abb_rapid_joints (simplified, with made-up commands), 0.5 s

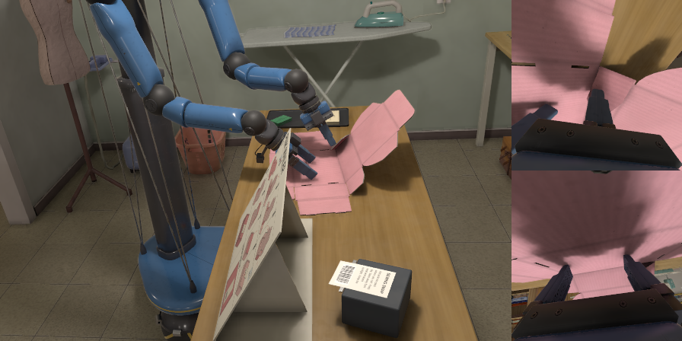R joints -17 14 72 20 -44 -28, 625 11 21, 58 43 -69, -60 80 0, 94. L joints -13 15 83 -13 -72 -36, 622 138 50, 48 11 -87, 66 61 44, 0. Torso joints 770. Base. Camera 1396 -1093 749, -59 65 -48, 77 63 -10
T_ROB_R: MoveAbsJ [-17.4,14.2,72.1,20.0,-43.9,-28.2], v10, fine, tool0;
T_ROB_R: g_MoveTo 93.8;
T_ROB_L: MoveAbsJ [-13.2,15.3,82.8,-13.4,-72.0,-35.9], v10, fine, tool0;
T_ROB_L: g_MoveTo 0.0;
Set_torso [770.1];
Set_base [0.0,0.0,0.0];

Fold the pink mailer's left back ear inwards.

T_ROB_R: MoveAbsJ [-15.1,15.6,76.7,21.7,-58.7,-43.8], v40, fine, tool0;
T_ROB_L: MoveAbsJ [-13.7,15.2,85.1,-8.6,-78.9,-37.2], v50, fine, tool0;
T_ROB_L: g_MoveTo 40.0;
Set_base [0.2,0.0,0.0];
